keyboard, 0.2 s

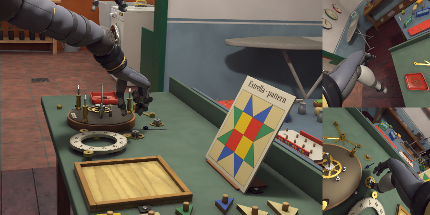R -62 358 1197, 0 100 1, 86 0 51, 28, tips 15 26 125, 24 69 126, 6 68 125, -10 40 66, -21 39 59. L -176 120 1622, 0 100 0, -83 0 -56, 96, tips 15 12 123, 21 -106 124, 4 -106 125, -13 -107 122, -28 -104 102. Base. Camera 1230, 1 28 96, 100 -5 0

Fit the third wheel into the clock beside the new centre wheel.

R> d9 f19 s10 e2
